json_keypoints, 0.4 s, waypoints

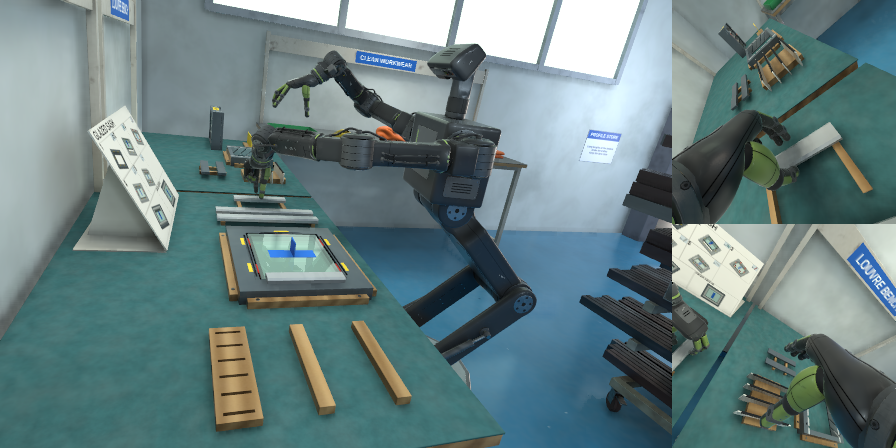R 497 -306 294, 17 0 -99, 99 0 17, 96, tips 15 -12 123, 21 106 124, 4 106 125, -13 107 122, -28 104 102. L 585 -92 42, 0 -3 -100, -15 99 -3, 40, tips 15 -19 125, 24 -75 126, 6 -75 125, -10 -40 66, -21 -39 60. Base. Camera 622 1275 454, -20 -92 -34, -98 16 14
{"right": {"points": [476.9, -306.1, 411.8, 439.7, -306.1, 283.8, 554.1, -305.6, 303.2], "thumb": [15.0, -12.0, 123.1], "index": [21.1, 105.6, 124.2], "middle": [3.9, 106.3, 125.3], "ring": [-12.5, 106.7, 121.6], "little": [-28.2, 104.4, 102.2]}, "left": {"points": [585.6, -88.5, 162.4, 580.9, -61.8, 41.6, 589.8, -121.5, 43.2], "thumb": [15.0, -19.3, 124.5], "index": [23.7, -74.7, 125.6], "middle": [6.3, -74.5, 125.1], "ring": [-9.9, -39.7, 66.1], "little": [-21.1, -39.2, 59.5]}, "base": [0.0, 0.0, 0.000]}

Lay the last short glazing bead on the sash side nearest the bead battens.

{"right": {"points": [477.0, -306.0, 411.7, 439.9, -306.1, 283.7, 554.2, -305.6, 303.1]}, "left": {"points": [586.2, -88.7, 146.0, 581.5, -62.0, 25.2, 590.2, -121.7, 26.8], "thumb": [15.0, -19.4, 124.5], "middle": [6.3, -74.6, 125.0], "ring": [-9.9, -39.8, 66.2], "little": [-20.8, -39.1, 59.4]}, "base": [0.0, -0.2, 0.000]}
